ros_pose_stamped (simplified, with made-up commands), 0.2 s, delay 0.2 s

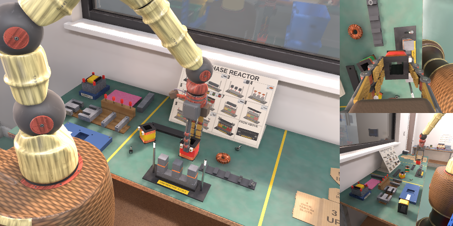R 386 -295 173, 1 1 -100, -100 0 -1, 54. Base. Camera -445 -601 878, 75 35 -56, 46 -89 6
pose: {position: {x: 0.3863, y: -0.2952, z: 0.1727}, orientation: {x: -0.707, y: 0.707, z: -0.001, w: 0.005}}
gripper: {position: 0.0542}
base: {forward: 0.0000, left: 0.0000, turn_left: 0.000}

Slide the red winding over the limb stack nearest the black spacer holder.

pose: {position: {x: 0.3480, y: -0.3324, z: 0.1671}, orientation: {x: -0.725, y: 0.689, z: -0.002, w: 0.001}}
gripper: {position: 0.0448}
base: {forward: 0.0001, left: 0.0000, turn_left: 0.000}
